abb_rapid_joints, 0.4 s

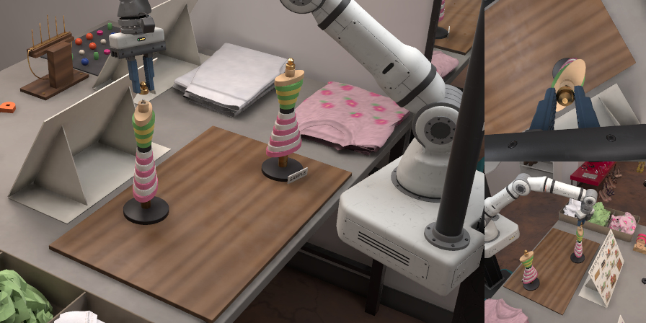R joints -30 46 57 11 88 44, 594 361 346, -24 7 -97, 26 96 0, 22. Torso joints 600. Camera -638 1394 1144, 57 -63 -52, -73 -69 4
MoveAbsJ [-30.4,45.6,56.5,10.6,88.1,44.3], vmax, fine, tool0;
g_MoveTo 21.8;
Set_torso [600.1];

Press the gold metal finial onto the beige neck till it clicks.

MoveAbsJ [-30.7,45.8,58.3,10.7,86.2,44.3], vmax, fine, tool0;
g_MoveTo 1.4;
